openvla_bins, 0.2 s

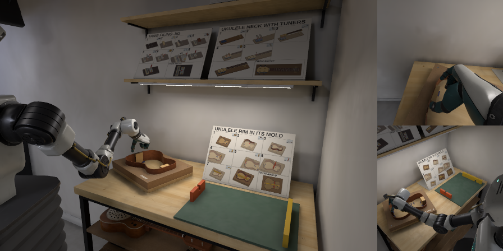R -295 138 1338, -29 81 51, 73 -15 66, 44, tips 15 6 124, 15 87 125, 6 43 74, -10 40 66, -21 39 59. Base. Camera 1414, 0 -98 -21

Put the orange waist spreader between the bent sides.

128 128 128 128 128 128 118 128 128 128 128 128 128 128 128 129 128 128 128 128 128 128 128 128 128
